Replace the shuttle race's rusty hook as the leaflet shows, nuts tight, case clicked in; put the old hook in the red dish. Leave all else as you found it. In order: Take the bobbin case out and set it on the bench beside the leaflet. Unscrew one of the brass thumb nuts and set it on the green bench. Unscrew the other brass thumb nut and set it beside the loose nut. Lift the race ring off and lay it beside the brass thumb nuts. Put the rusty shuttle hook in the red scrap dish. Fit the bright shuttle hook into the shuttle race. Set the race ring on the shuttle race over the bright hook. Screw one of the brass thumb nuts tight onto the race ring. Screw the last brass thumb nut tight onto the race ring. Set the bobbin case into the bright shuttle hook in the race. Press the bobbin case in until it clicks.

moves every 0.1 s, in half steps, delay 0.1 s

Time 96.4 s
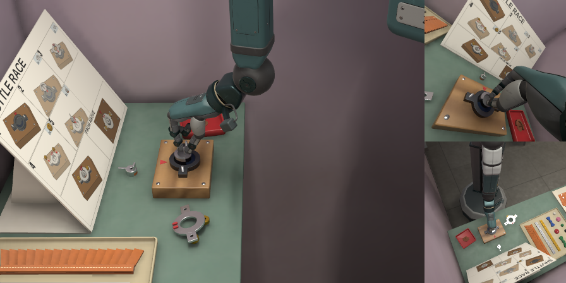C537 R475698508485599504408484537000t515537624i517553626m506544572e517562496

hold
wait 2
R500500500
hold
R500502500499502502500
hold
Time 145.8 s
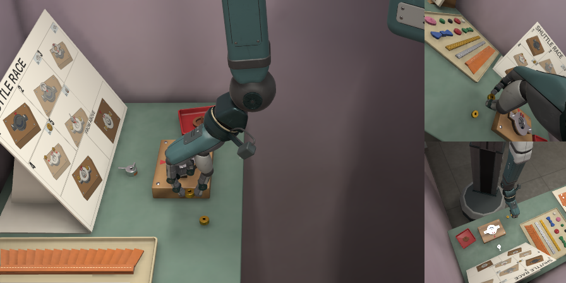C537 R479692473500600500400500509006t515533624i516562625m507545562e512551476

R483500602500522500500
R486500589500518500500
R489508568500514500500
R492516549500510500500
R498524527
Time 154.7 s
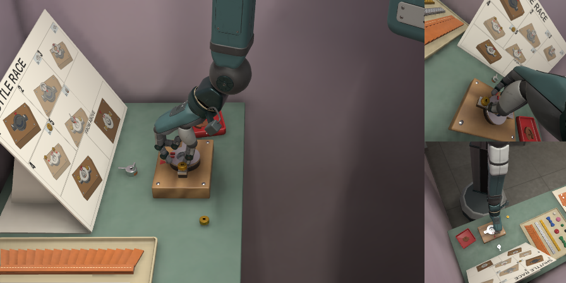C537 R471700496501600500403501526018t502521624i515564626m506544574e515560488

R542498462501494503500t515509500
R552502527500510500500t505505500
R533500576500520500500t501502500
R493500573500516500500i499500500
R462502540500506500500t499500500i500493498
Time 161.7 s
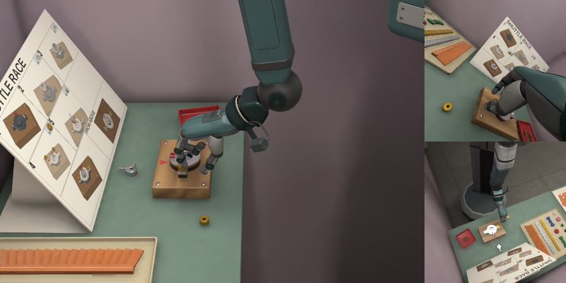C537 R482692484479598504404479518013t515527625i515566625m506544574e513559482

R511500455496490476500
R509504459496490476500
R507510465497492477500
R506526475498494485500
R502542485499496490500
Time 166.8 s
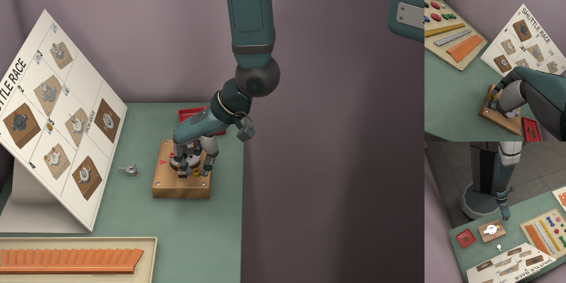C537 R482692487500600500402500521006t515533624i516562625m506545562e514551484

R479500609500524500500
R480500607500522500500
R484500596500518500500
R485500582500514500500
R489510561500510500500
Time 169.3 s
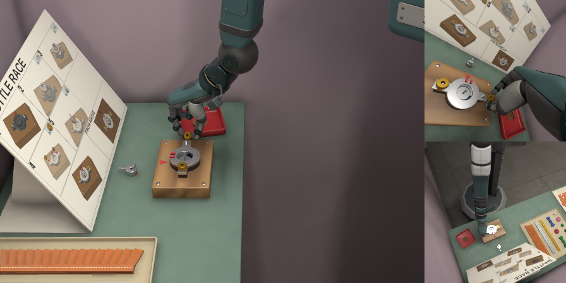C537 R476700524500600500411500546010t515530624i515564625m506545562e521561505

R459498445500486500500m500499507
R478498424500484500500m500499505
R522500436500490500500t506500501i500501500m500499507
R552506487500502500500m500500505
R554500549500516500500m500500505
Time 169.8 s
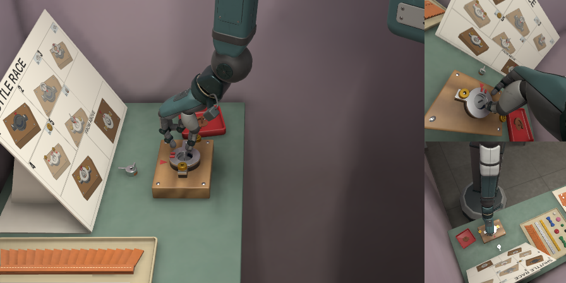C537 R476699513500600501408500539010t515529625i515565626m507543570e518560499

R525500574498518499500
R480502560m500500502
R448500513500496500500
R445498452502486501500
R477498425500484500500
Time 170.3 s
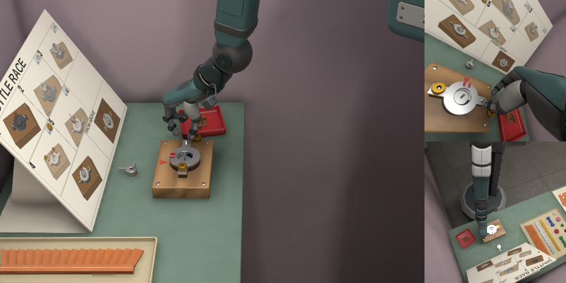C537 R472699520500600500409500542010t509529624i516565626m507544574e519561502

R524500437500490500500
R552506484500502500500t507500500
R553502548499516502500t502500500
R524500576499518502500
R480500560t499500500
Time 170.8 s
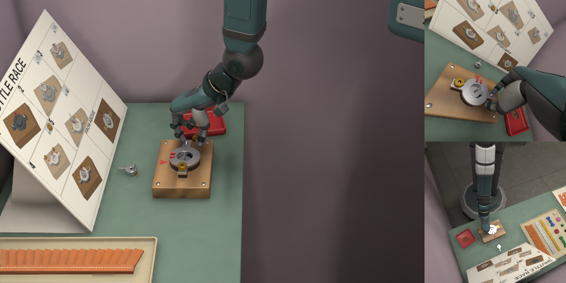C537 R480700521499600500411500545010t516529625i516565626m507544574e521560504

R449500511501496498500i500499500
R445500452501486498500
R476498427500484500500
R523498439t508501500
R553506485500502500500
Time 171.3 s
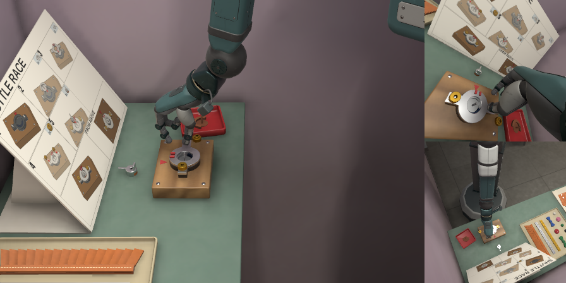C537 R473699513500600500407500538010t513529624i516565626m507544574e518560499

R554502546500514500500t502500500
R525500574500518500500
R480500560
R448500513500498500500
R443500451500486500500
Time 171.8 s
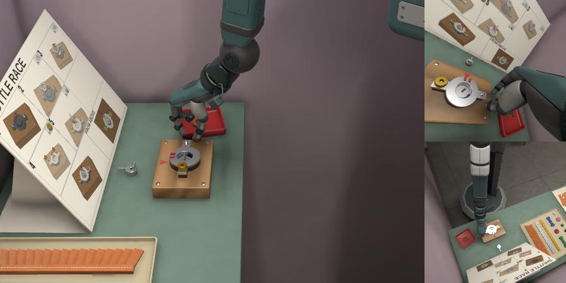C537 R474700523500600500411500545010t516529624i516565626m507544574e521561504

R476500427500484500500
R523498439500490500500
R550504486500502500500t507503500
R554502546499514502500t502501500
R525500574499518502500t500501500
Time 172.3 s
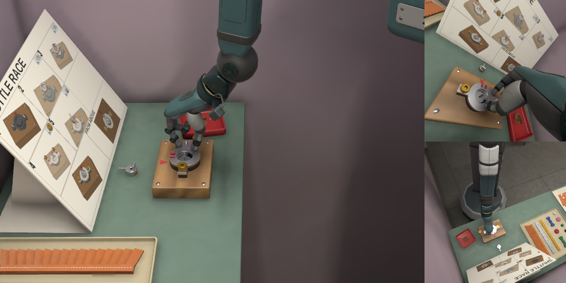C537 R479700516500600500409500542011t516529624i516566626m507544574e519560502

R482500561500510500500
R448500513500496500500
R445500452501484498500
R476500427500484500500
R524500437499490502500
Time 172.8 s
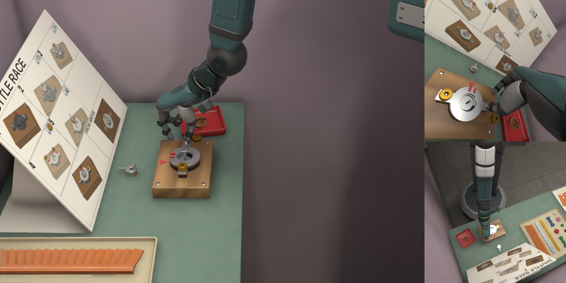C537 R471699516500600500408500539009t506530623i516565626m507544574e518561500

R553506483500502500500t511499501
R554502546500514500500t503500500
R527500575500518500500
R481500563t499500500
R448500513500498500500
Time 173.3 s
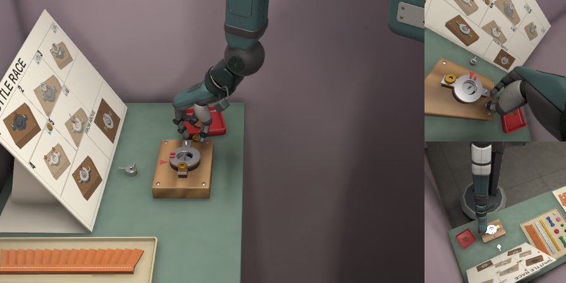C537 R478700523500600500411500545010t516529624i516565626m507544574e521561505

R444500450500486500500
R476500424500484500500
R522500441t507503500
R550502491500502500500
R555500548500514500500t501501500
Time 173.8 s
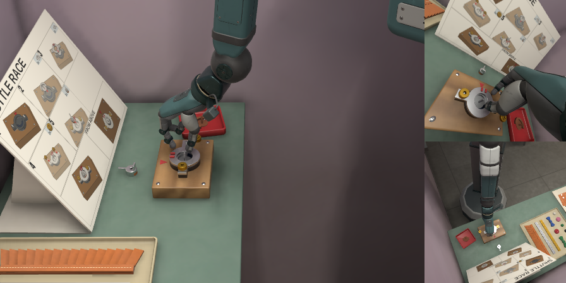C537 R476700513500600500408500539010t515529624i516565626m507544574e518560499

R534500567500516500500
R500502547
R480500521500502500500
R487500506
hold
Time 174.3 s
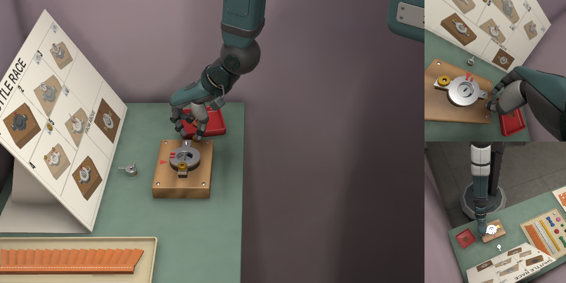C537 R477700523500600500411500545010t515529624i516565626m507544574e521561505

hold
hold
hold
R500494500
R501486503t500498500i500502500
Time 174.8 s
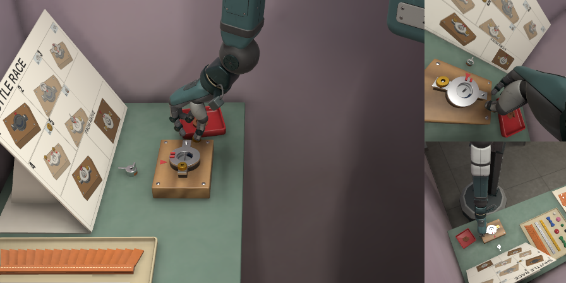C537 R478699523500600500411500545010t515529624i516565626m507544574e521560505

R505480508501502503500
R511480513502504504500
R519484523503506507500
R524488531503508507500
R523492528503508507500
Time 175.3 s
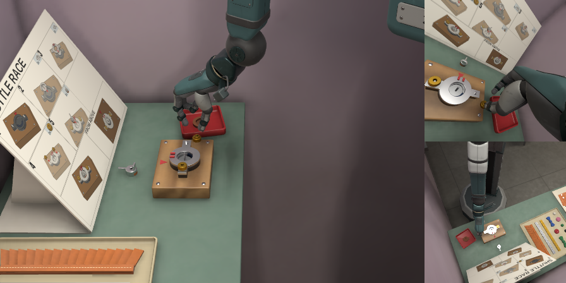C537 R481695527496600502413496549013t515528624i516567626m507544574e523557508

R515494521504506505500
R510500511
R504504505
R501504503500500500500
R499502502
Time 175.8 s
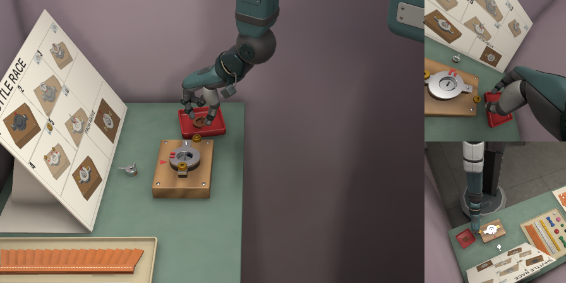C537 R483695530494600504414493551013t515528624i516567626m507544574e524557510

hold
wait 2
Rt500496501i499506501
Rt500484502i499518502
Rt500470501i499531500
Rt500466498i500532497
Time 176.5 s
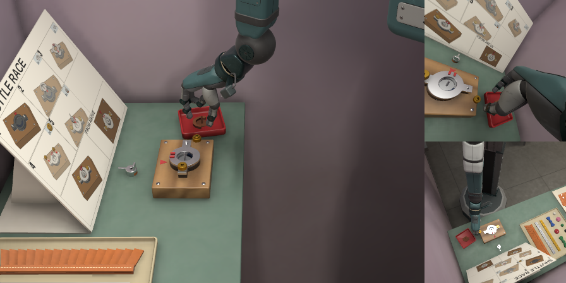C537 R483695530494600504414493551036t515513627i514584628m507544574e524557510

Rt501474496
Rt500487497i501510497
hold
hold
Rt500499500
Rt500505501i500493501
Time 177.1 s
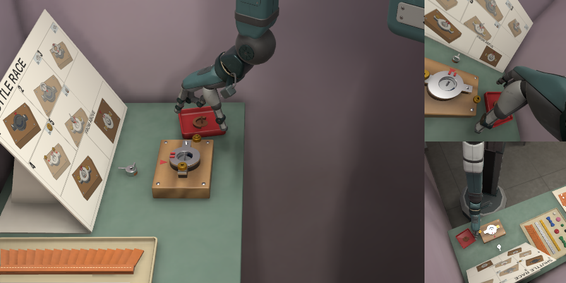C537 R483695530494600504414493551070t515488623i515603625m507544574e524557510

R500500500501498498500t500511501i500487501
R499500497501496498500t500513501
R498500496505492496500t500512501
R496500495509486494500i500494490
R494500494511480493500i500490484
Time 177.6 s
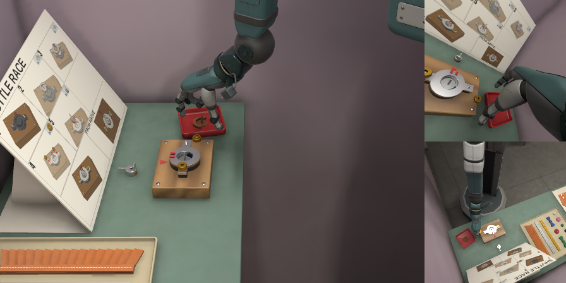C537 R483695530497600507411494546047t515504627i515588624m507544574e523557509

R494500491513478489500t500500497i500490483
R494500491513474489500t500503494i501491490
R492498490515474490500t500508487i501490496
R494500491512478491500t501511483i501492499
R494500494510482492500t501511486
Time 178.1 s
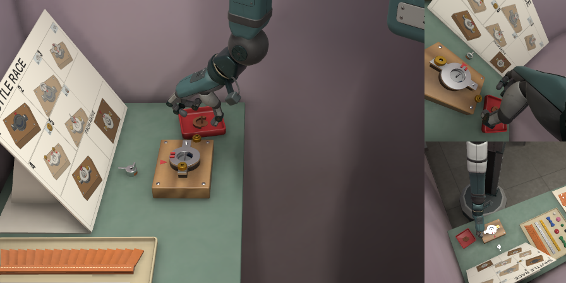C537 R481695528503598519403498525030t516513614i517571608m507544574e522556507

R496502495509486494500t501510493
R498504496507490497500t501509498
R499508497t500500499i501497499
R498510499t500499500i500499500
R500512500t500501500
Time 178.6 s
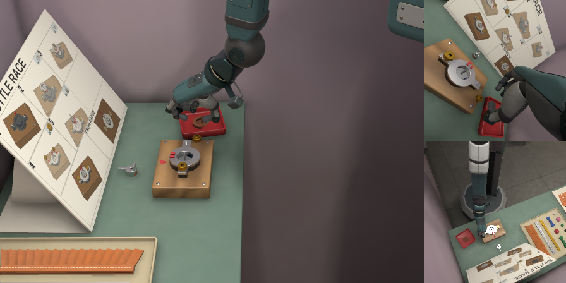C537 R480696528504597524402500518020t517521606i517568607m507544574e521558506

R501512498
R500510500i500501500
R500510500t500502500
R500512500
R500512500
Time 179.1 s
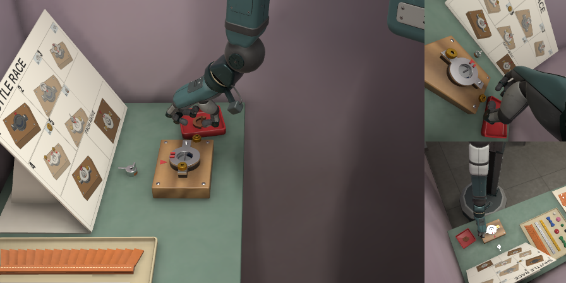C537 R481700528504597524402500518017t517524607i517569607m507544574e522561506

R500512500
R500510500
R500510500
R500510500
hold
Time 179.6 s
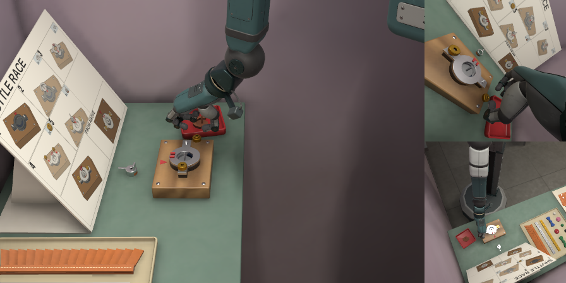C537 R480702528504597524402500518017t517524607i517569607m507544574e522564506

R500502500
R500504500
R500508500
R500510500
R501512498
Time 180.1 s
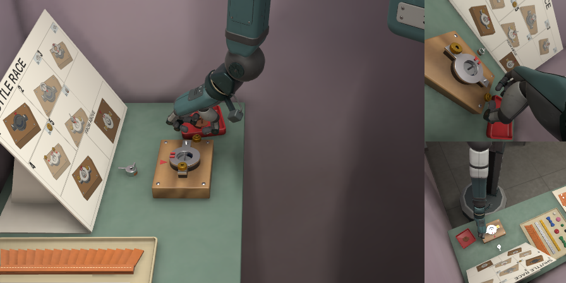C537 R480704528504597524402500518017t517524607i517569607m507544574e522566506

R501512498
R500512500
R500512500
R500514500
R500512500
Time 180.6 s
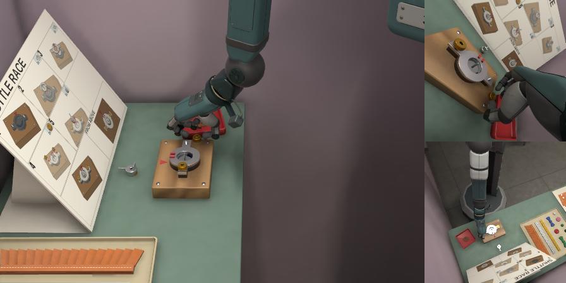C537 R480707527504597524402500518017t517524607i517569607m507544574e522569506

R500510500
hold
hold
R502504501501498498500t501505500i500496501
hold
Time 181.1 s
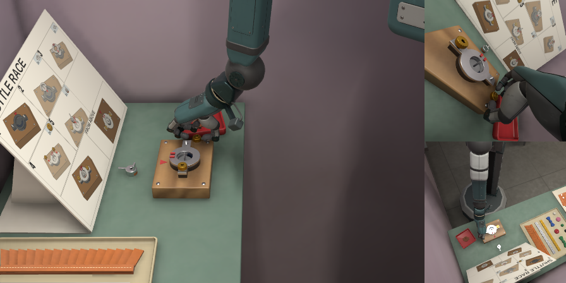C537 R480708528504597524402500517016t517525606i517568607m507544574e523570505

Ri500496501
Ri500496501
Rt500502500i500496501
Ri500496501
Rt500503500i500496501
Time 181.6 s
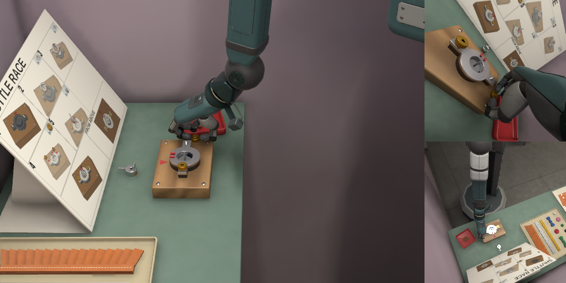C537 R480708528504597524401500517008t517530607i518562607m507544574e522570505

Rt500499499i500500501
Rt500501499i500498499m500500499
R503506499m500500497
Rt501503499i501497499
Rt501503499m500500497
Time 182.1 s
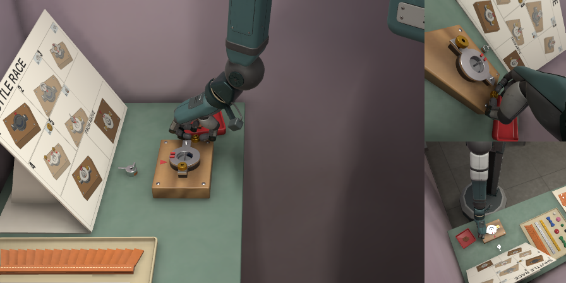C537 R480708528504597524401500517007t517531606i518561607m507544571e523570505

Rm500500497
R503500499i500497500m500500497
R503496499m500500497
R502494501
R501490503t500501500m500500497
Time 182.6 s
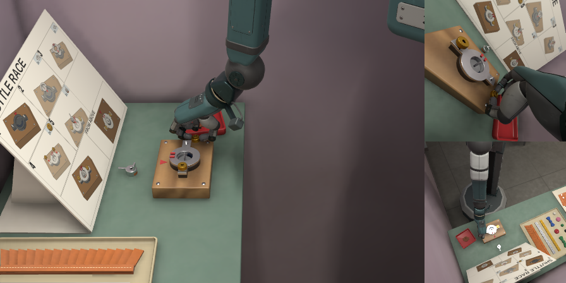C537 R481708527504597524401500517006t518532606i518562608m507544567e522569506

R500484500t499500500i501498499m500500499
R500480500
R500480500m500500502
R500482500t500501499i500498499
hold
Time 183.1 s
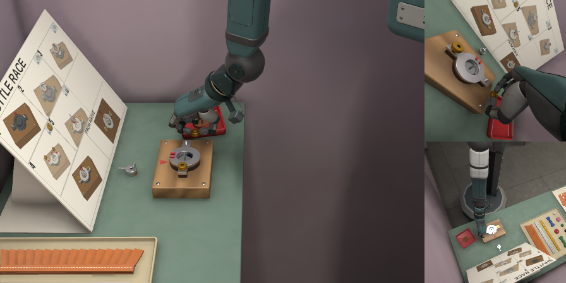C537 R481703527504597524401500517006t517531606i519561608m507544567e522565506

hold
hold
R500490500
R501480498499502502500
R500472493497502501500
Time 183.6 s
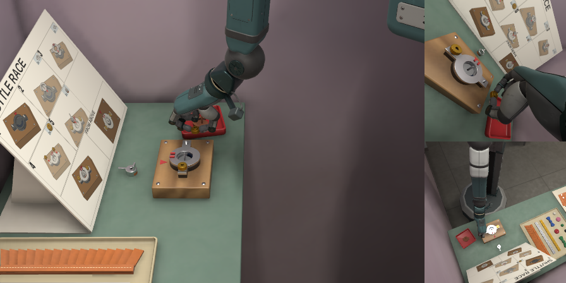C537 R480701527504597524402500517006t517531606i518561608m507544568e522562506

R499472483495504501500
R496480472492506505500
R496492465491506506500
R496498460490508505500
R495500457488508504500
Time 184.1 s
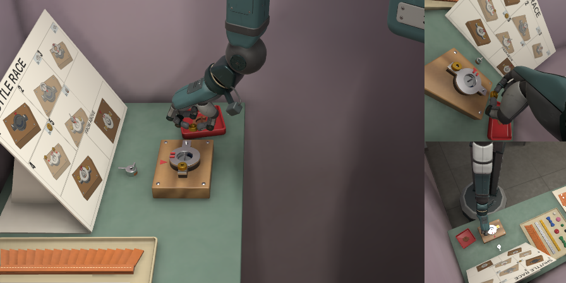C537 R479697519501599516403497523006t517531606i518561608m507544568e520558502

R495500457488508504500
R495500457489506507500
R495500457489506507500
R497500458488506504500
R497500458488508504500
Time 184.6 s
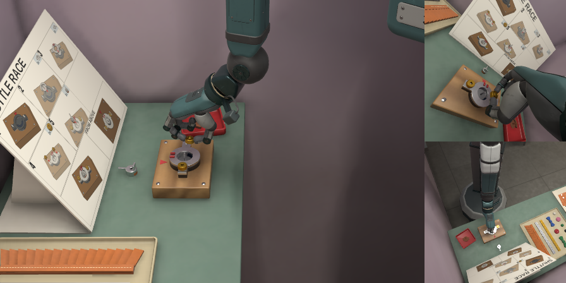C537 R478697509497600507404495529006t517531606i518561608m507544568e517558497

R495500457487508506500
R495500457487506506500
R495500457488506504500
R495500457488506504500
R495500457488506504500
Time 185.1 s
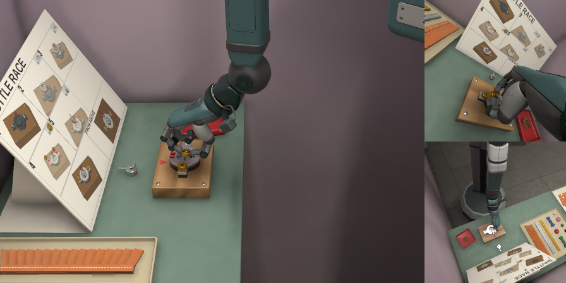C537 R477697497493600496407494536006t517531606i518561608m507544568e515558491

R495500457488506504500
R495500457488506504500
R495500457488506504500
R495500457488506504500
R495500457486506503500
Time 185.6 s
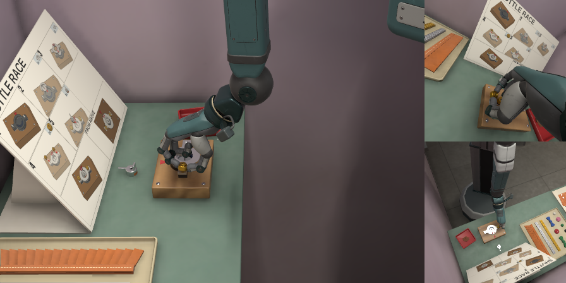C537 R476697486488598486409495541006t517531606i518561608m507544568e513559484

R495500457486506503500
R495500457486506503500
R495500457486506503500
R495500457487504502500
R496504460487504502500
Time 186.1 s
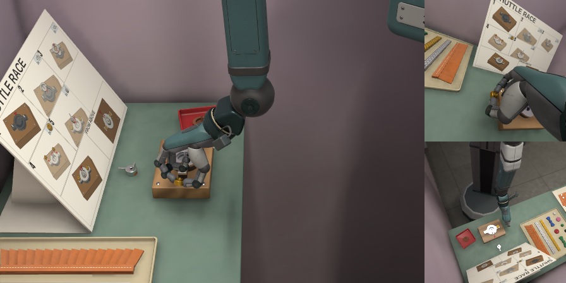C537 R474697475485596475412498547006t517531606i518561608m507544568e512560477

R496518467489504503500
R498536476492502502500
R499552486
R500560493497500501500
R501552498
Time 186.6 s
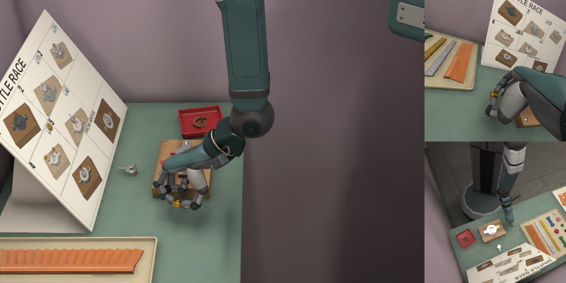C537 R474707469483594470413500549006t517531606i518561608m507544568e513571473

R502534501
R499518502
R499510502
R499504502500500500500
hold
